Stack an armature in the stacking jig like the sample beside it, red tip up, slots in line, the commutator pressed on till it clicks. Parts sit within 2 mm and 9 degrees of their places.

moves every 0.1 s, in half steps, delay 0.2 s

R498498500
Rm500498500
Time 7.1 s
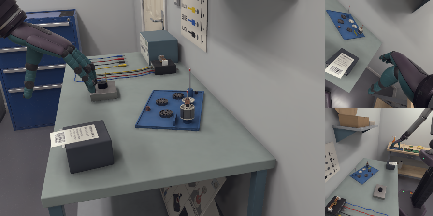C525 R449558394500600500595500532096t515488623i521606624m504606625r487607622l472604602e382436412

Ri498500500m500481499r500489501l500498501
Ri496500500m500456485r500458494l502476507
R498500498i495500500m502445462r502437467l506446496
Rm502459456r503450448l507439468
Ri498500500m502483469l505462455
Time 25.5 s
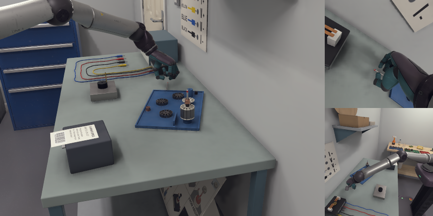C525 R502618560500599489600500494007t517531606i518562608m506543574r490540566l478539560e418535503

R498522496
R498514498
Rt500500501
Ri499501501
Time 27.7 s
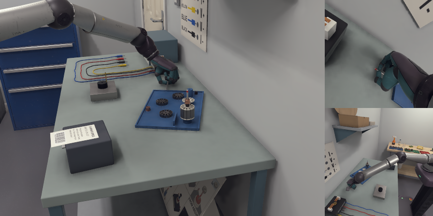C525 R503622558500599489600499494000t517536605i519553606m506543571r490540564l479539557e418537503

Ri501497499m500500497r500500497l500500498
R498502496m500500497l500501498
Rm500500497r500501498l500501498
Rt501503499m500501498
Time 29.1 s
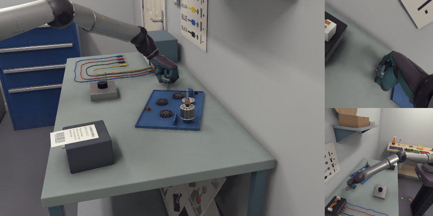C525 R503621558500599489600500494000t518537605i520552607m507545564r490542558l478541552e418536503

R500476498
R498478498
R498478496
R498480496
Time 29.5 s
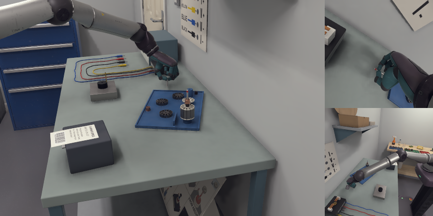C525 R503617558500599489600499494000t518537605i520552607m507545564r490542558l478541552e418534502

R498484496
hold
hold
hold
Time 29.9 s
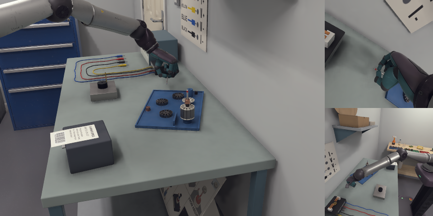C525 R503615558500599489600500494000t518537605i520552607m507545564r490542558l478541552e418532502

hold
Rt500503500i500496498r499501500
Re491502513
Re484500523
Re478498528
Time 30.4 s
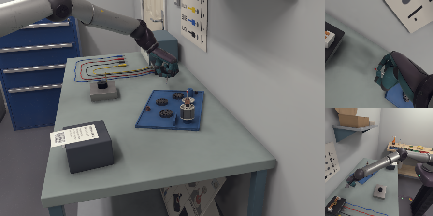C525 R503615558500599489600500494000t518537606i519552607m507545564r490542558l478541552e418531502

Re478500528
Re478504530
Re480506528
R500494498e478506526
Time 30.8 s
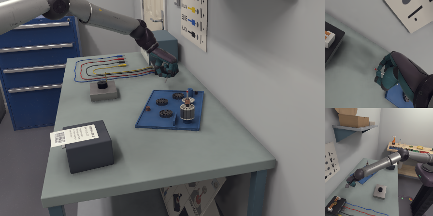C525 R503615558500599489600500494000t518537606i519552608m507545564r490542558l478541552e415530505

R500480498e485498517
R498464498e489484507
R498438496e494468501
R498416496
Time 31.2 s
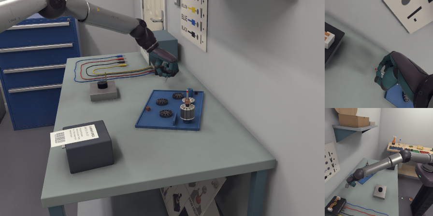C525 R503613559500599489600500494000t518537606i519552608m507545564r490542558l478541552e411530509

R498402496
R498398496504500500500
R498404496516504497500
R495414492529508492500
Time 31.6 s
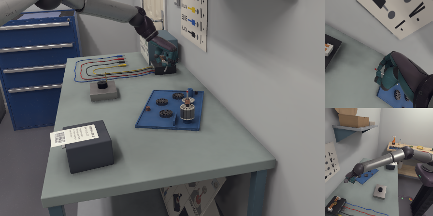C525 R503601558500599490600499494000t518537606i519552608m507545564r490542558l478541552e410523509

R489422491539510489500
R481426488545510486500
R469432485545510484500
R458440479547510484500
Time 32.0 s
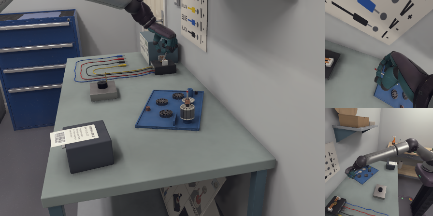C525 R503587559504600505599496490000t518537606i519552608m507545564r490542558l478541552e406509505

R444454477545510486500
R436468473545510486500
R429482472545512486500
R427494470545512486500
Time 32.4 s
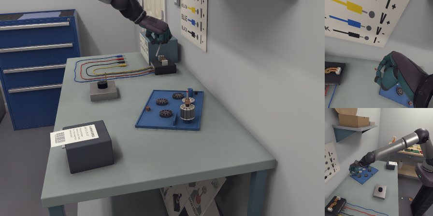C525 R497578557514595529598491483000t518537606i519552608m507545564r490542558l478541552e397493501

R425498470547512488500
R425500470547510486500
R425498470547510486500
R427498470545510484500e390548577
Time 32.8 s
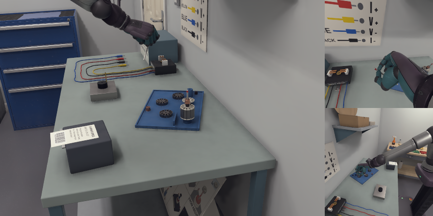C525 R485577554523583551596489474000t518537606i519552608m507545564r490542558l478541552e381487507

R427496472547512484500
R427498472547512484500
R427500472547510484500
R427500472545510484500e427556542
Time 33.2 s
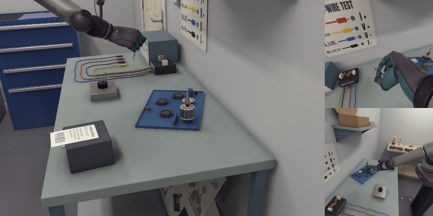C525 R474576550533565568593489465000t518537606i519552608m507545564r490542558l478541552e363493519

R427502472545510484500
R426502474545510484500
R428502474547512484500
R427502472547512486500e442556525
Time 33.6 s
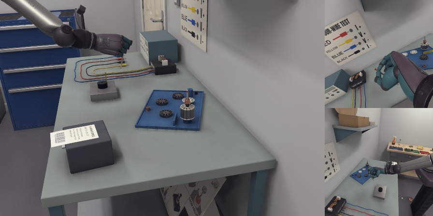C525 R462576547542543580590491458000t518537606i519552608m507545564r490542558l478541552e351501526

R427504472547512486500
R428504474545510486500
R432512476539508487500
R438522477531508489500
